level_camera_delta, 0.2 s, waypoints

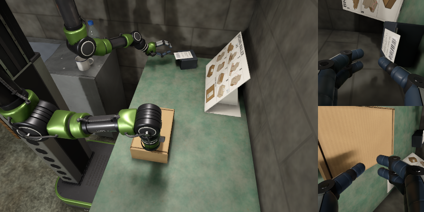R -14 643 434, 12 72 69, 12 -70 71, 19, tips 0 -18 145, 12 17 147, -12 18 146. L 61 671 1087, 98 9 16, -9 100 -1, 23, tips 0 21 146, 12 -20 147, -12 -20 147. Base. Camera 804, 0 75 66, 100 0 0

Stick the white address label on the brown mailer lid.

R500500500500500500501t500499500i500500500m500500500 L500513500500501500501i500500500m500500500 B500500500
